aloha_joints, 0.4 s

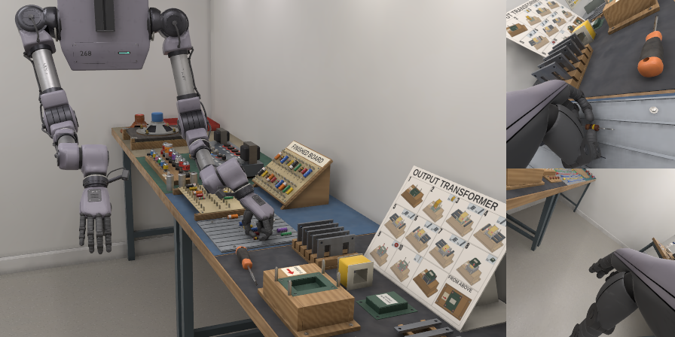R joints 26 -12 61 164 51 -172, 621 -38 901, 0 -1 -100, 100 0 0, 96, tips 15 -12 123, 26 105 124, 5 106 125, -16 106 122, -40 102 103. L joints 7 9 65 -24 -47 58, 485 415 808, 0 0 -100, -71 -70 -1, 4, tips 15 -33 108, 22 -60 109, 5 -43 74, -11 -40 66, -27 -38 59. Torso joints 606. Base. Camera 2176 -24 1516, -94 23 -27, 24 97 1
[0.115, 0.152, 1.135, -0.412, -0.817, 1.013, 0.04, 0.015, -0.033, 0.108, 0.022, -0.060, 0.109, 0.005, -0.043, 0.074, -0.011, -0.040, 0.066, -0.027, -0.038, 0.059, 0.461, -0.214, 1.068, 2.860, 0.897, -3.009, 1.00, 0.015, -0.012, 0.123, 0.026, 0.105, 0.124, 0.005, 0.106, 0.125, -0.016, 0.106, 0.122, -0.040, 0.102, 0.103, 0.606, 0.000, 0.000, 0.000]

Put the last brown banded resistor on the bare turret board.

[0.114, 0.152, 1.134, -0.413, -0.816, 1.013, 0.00, 0.015, -0.037, 0.108, 0.022, -0.056, 0.109, 0.005, -0.043, 0.074, -0.012, -0.040, 0.065, -0.027, -0.037, 0.059, 0.461, -0.214, 1.069, 2.860, 0.897, -3.010, 1.00, 0.015, -0.012, 0.123, 0.026, 0.105, 0.124, 0.005, 0.106, 0.125, -0.016, 0.106, 0.122, -0.040, 0.102, 0.103, 0.606, 0.000, 0.000, 0.000]
